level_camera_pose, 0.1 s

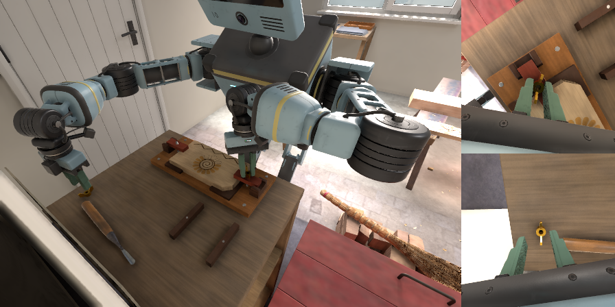R -450 482 448, -1 100 1, 92 1 -39, 37. L 41 453 458, 5 97 -24, -98 1 -18, 17. Base. Camera 532, -1 64 77, 100 2 0
R388620362499600501592501461037 L510613365505597476402501482017 B500500500

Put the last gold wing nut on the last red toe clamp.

R388625362499600501593501463037 L510613365506597476402501482000
